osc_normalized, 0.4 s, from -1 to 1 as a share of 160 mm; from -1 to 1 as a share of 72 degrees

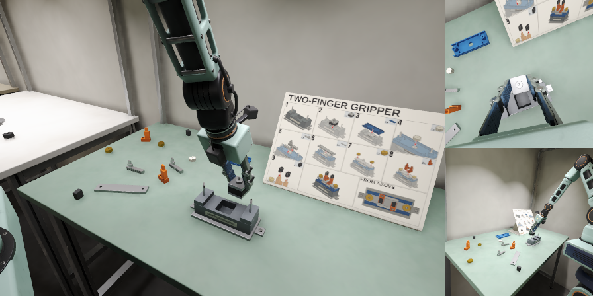R 529 1 107, 43 9 -90, 22 -98 0, 41. Base. Camera 158 -334 460, 60 65 -47, 74 -67 1

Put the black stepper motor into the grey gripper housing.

[-0.262, -0.018, -0.046, -0.005, -0.003, 0.079, 0.57, 0.000, 0.000, 0.000]
